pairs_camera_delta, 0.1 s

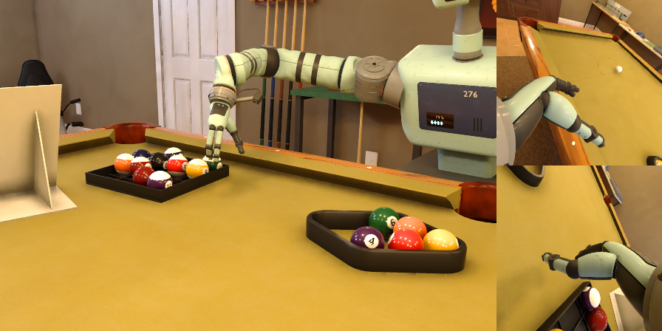R -72 -27 1141, -12 94 31, -21 28 -94, 31, tips 66 21 90, 22 75 105, 4 55 105. L 797 -118 823, -81 55 -22, -54 -54 64, 81, tips 13 10 103, 18 -89 104, 3 -89 105. Base. Camera 379, 0 -96 -27

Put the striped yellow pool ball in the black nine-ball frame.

R: position x=-33 y=-9 z=+40 rotation rx=+4.5 ry=+2.5 rz=-3.7 grip=+1 thumb thumb_x=+0 thumb_y=+0 thumb_z=+0 index index_x=-1 index_y=+0 index_z=+0 | L: position x=+0 y=+0 z=+0
